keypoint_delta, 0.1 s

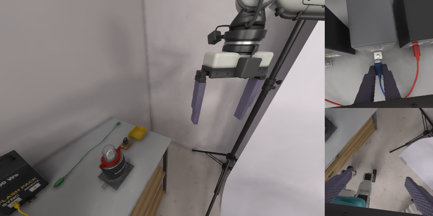R 159 180 256, 0 100 0, 99 0 16, 128. L -768 536 -282, -25 96 13, 44 0 90, 17. Base. Camera 1391, 0 51 86, 100 0 0

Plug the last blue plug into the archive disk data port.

R500500500 L499504502493501483507500513
